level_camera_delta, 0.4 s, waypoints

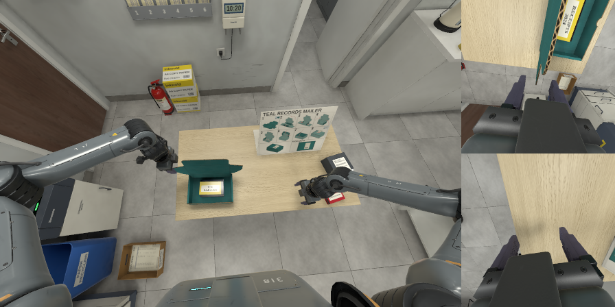R 371 831 94, 0 100 0, -19 0 98, 85. L -272 707 208, 0 100 -3, 4 -3 -100, 50. Base. Camera 1745, 0 93 36, 100 0 0

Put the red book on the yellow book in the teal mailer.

R660501491500495500500 L500500500 B500500500
